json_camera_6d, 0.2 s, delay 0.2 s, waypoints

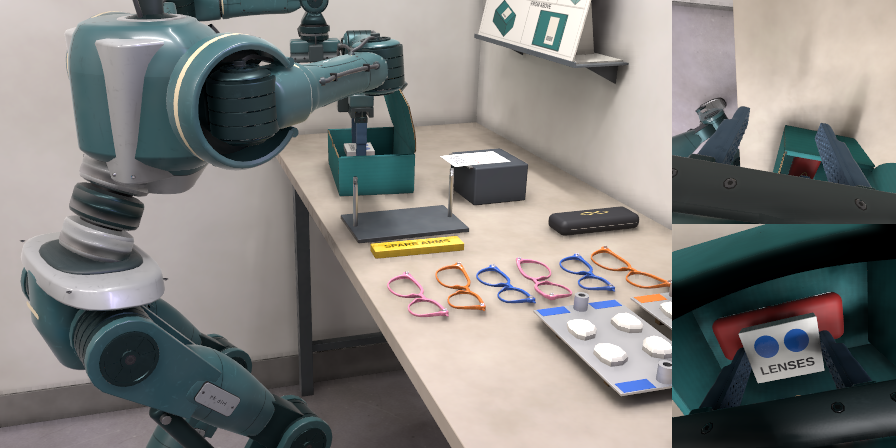R 48 -163 1572, 1 94 35, 9 34 -93, 68. L -46 -301 1714, 2 93 36, 100 -5 8, 69. Base. Camera 484, -1 -93 -36
{"right": {"position": [0.048, -0.163, 1.572], "rotation": [0.996, -0.040, 0.083, 0.091, 0.343, -0.935], "gripper": 0.068}, "left": {"position": [-0.046, -0.301, 1.714], "rotation": [-0.094, -0.354, 0.931, 0.995, -0.048, 0.083], "gripper": 0.069}, "base": [0.000, 0.000, 0.000]}

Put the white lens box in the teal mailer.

{"right": {"position": [0.052, -0.143, 1.582], "rotation": [0.996, -0.049, 0.079, 0.091, 0.351, -0.932], "gripper": 0.082}, "left": {"position": [-0.046, -0.301, 1.713], "rotation": [-0.094, -0.353, 0.931, 0.995, -0.048, 0.083], "gripper": 0.069}, "base": [0.000, -0.001, 0.000]}
